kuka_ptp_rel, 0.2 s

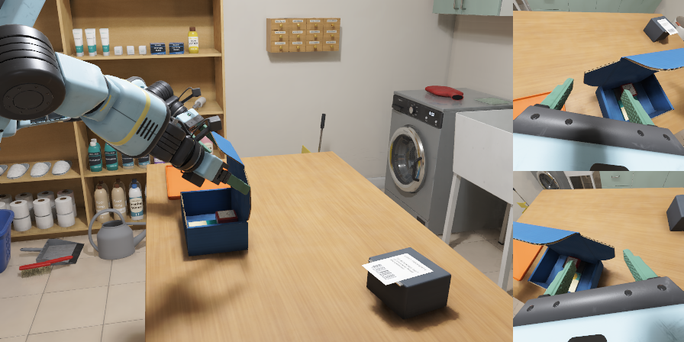R joints 151 13 -138 96 60 -19 -93, 644 -25 198, 68 39 -62, 48 -87 -3, 87. L joints 101 59 -71 101 -108 53 19, 637 280 189, 68 -34 -65, -43 -90 1, 88. Torso joints 437. Base. Camera 510 -982 573, 19 92 -34, 98 -20 0

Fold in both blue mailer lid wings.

R: PTP_REL {A1 0.21, A2 -1.79, A3 -1.46, A4 -1.91, A5 5.02, A6 1.13, A7 -4.43}
L: PTP_REL {A1 0.23, A2 -0.66, A3 0.36, A4 -2.01, A5 2.81, A6 -0.39, A7 -3.93}
SET_torso({t1 1.1})
